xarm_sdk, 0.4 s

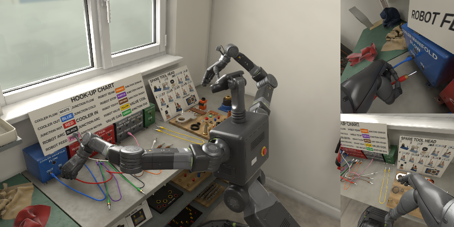R 396 -280 332, -27 55 -79, 94 -3 -34, 96, tips 15 -12 123, 21 106 124, 4 106 125, -13 107 122, -28 104 102. L 630 560 26, 24 0 -97, 1 -100 0, 0, tips 18 -37 107, 19 -53 109, 7 -46 61, -10 -44 55, -22 -42 50. Base. Camera -436 1108 974, 56 -68 -47, -77 -64 2
right.set_servo_cartesian([395.8, -280.1, 331.6, -156.6, -30.7, 75.8])
right.set_gripper_position(850)
right.move_thumb(15.0, -12.0, 123.1)
right.move_index(21.1, 105.6, 124.2)
right.move_middle(4.0, 106.3, 125.3)
right.move_ring(-12.5, 106.7, 121.6)
right.move_little(-28.1, 104.4, 102.2)
left.set_servo_cartesian([629.6, 559.8, 26.0, 180.0, -14.0, 0.5])
left.set_gripper_position(0)
left.move_thumb(17.6, -37.2, 106.7)
left.move_index(18.9, -52.9, 108.7)
left.move_middle(6.6, -45.8, 61.4)
left.move_ring(-10.1, -43.7, 54.8)
left.move_little(-22.2, -42.3, 50.2)
base.move(0.0, 0.0, 0.0)

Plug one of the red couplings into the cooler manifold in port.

right.move_thumb(14.9, -12.0, 123.1)
left.set_servo_cartesian([629.5, 559.6, 25.8, 179.9, -13.9, 0.8])
left.move_thumb(19.7, -50.5, 98.5)
left.move_index(21.8, -39.0, 99.7)
left.move_middle(6.6, -44.8, 62.4)
left.move_ring(-10.1, -43.7, 55.8)
left.move_little(-21.6, -42.2, 50.7)
base.move(0.2, 0.0, 0.0)
